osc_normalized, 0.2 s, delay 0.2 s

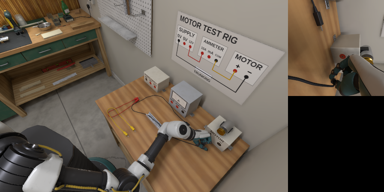R 455 -675 31, -28 -61 -74, 91 -42 0, 0, tips 4 44 121, 26 50 124, 6 45 63, -11 43 56, -22 42 51. Base. Camera 88 -530 767, 57 30 -76, 43 -90 -3

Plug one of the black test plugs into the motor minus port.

[0.000, 0.000, -0.004, 0.000, 0.000, 0.000, 1.00, -0.001, -0.024, 0.009, -0.005, 0.023, 0.013, 0.000, -0.003, 0.006, 0.001, -0.004, 0.006, 0.002, -0.003, 0.006, 0.000, 0.000, 0.000]
